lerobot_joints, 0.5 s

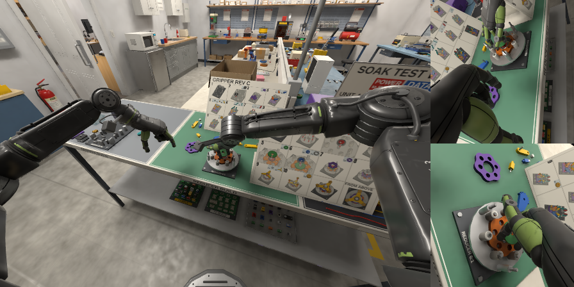R joints 107 20 -113 101 71 -63 65, 505 -35 959, -7 -19 -98, 94 33 -13, 0, tips 55 104 74, 21 73 125, 2 125 122, -17 74 123, -40 122 86. L joints 81 53 -70 89 107 -73 -40, 513 211 1021, 0 0 -100, -29 96 -1, 57, tips 15 2 125, 15 -95 126, 6 -44 74, -10 -40 66, -21 -39 60. Torso joints 421. Base. Head 0 41. Camera 108 2 1397, 75 0 -66, 0 -100 0
{"right_j1.pos": 107.0, "right_j2.pos": 20.1, "right_j3.pos": -113.3, "right_j4.pos": 100.8, "right_j5.pos": 70.9, "right_j6.pos": -63.0, "right_j7.pos": 65.5, "right_grip.pos": 0, "right_thumb_x.pos": 55.3, "right_thumb_y.pos": 103.5, "right_thumb_z.pos": 74.2, "right_index_x.pos": 20.7, "right_index_y.pos": 73.0, "right_index_z.pos": 125.3, "right_middle_x.pos": 2.5, "right_middle_y.pos": 124.7, "right_middle_z.pos": 122.4, "right_ring_x.pos": -17.1, "right_ring_y.pos": 74.1, "right_ring_z.pos": 123.0, "right_little_x.pos": -39.6, "right_little_y.pos": 122.3, "right_little_z.pos": 86.4, "left_j1.pos": 81.3, "left_j2.pos": 52.7, "left_j3.pos": -70.0, "left_j4.pos": 88.7, "left_j5.pos": 107.4, "left_j6.pos": -73.4, "left_j7.pos": -39.6, "left_grip.pos": 59, "left_thumb_x.pos": 14.9, "left_thumb_y.pos": 2.1, "left_thumb_z.pos": 124.5, "left_index_x.pos": 15.1, "left_index_y.pos": -95.5, "left_index_z.pos": 125.6, "left_middle_x.pos": 6.1, "left_middle_y.pos": -43.6, "left_middle_z.pos": 74.5, "left_ring_x.pos": -9.7, "left_ring_y.pos": -39.9, "left_ring_z.pos": 65.9, "left_little_x.pos": -21.1, "left_little_y.pos": -39.3, "left_little_z.pos": 59.6, "t1.pos": 420.8, "forward.pos": 0.0, "left.pos": 0.0, "turn_left.pos": 0.0, "pan.pos": 0.1, "tilt.pos": 41.3}

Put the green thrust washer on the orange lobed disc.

{"right_j1.pos": 107.5, "right_j2.pos": 19.9, "right_j3.pos": -114.4, "right_j4.pos": 101.0, "right_j5.pos": 71.0, "right_j6.pos": -62.1, "right_j7.pos": 66.1, "right_grip.pos": 0, "right_thumb_x.pos": 55.4, "right_thumb_y.pos": 103.6, "right_thumb_z.pos": 74.7, "right_index_x.pos": 20.3, "right_index_y.pos": 75.2, "right_index_z.pos": 125.2, "right_middle_x.pos": 3.2, "right_middle_y.pos": 121.0, "right_middle_z.pos": 124.3, "right_ring_x.pos": -17.1, "right_ring_y.pos": 74.3, "right_ring_z.pos": 123.1, "right_little_x.pos": -39.5, "right_little_y.pos": 123.1, "right_little_z.pos": 84.8, "left_j1.pos": 81.3, "left_j2.pos": 52.7, "left_j3.pos": -70.0, "left_j4.pos": 88.7, "left_j5.pos": 107.4, "left_j6.pos": -73.4, "left_j7.pos": -39.6, "left_grip.pos": 59, "left_thumb_x.pos": 15.0, "left_thumb_y.pos": 2.1, "left_thumb_z.pos": 124.5, "left_index_x.pos": 14.9, "left_index_y.pos": -95.8, "left_index_z.pos": 125.9, "left_middle_x.pos": 6.1, "left_middle_y.pos": -43.7, "left_middle_z.pos": 74.6, "left_ring_x.pos": -9.7, "left_ring_y.pos": -40.3, "left_ring_z.pos": 65.4, "left_little_x.pos": -20.6, "left_little_y.pos": -39.4, "left_little_z.pos": 58.8, "t1.pos": 420.5, "forward.pos": 0.0, "left.pos": -0.1, "turn_left.pos": 0.0, "pan.pos": 0.2, "tilt.pos": 41.3}
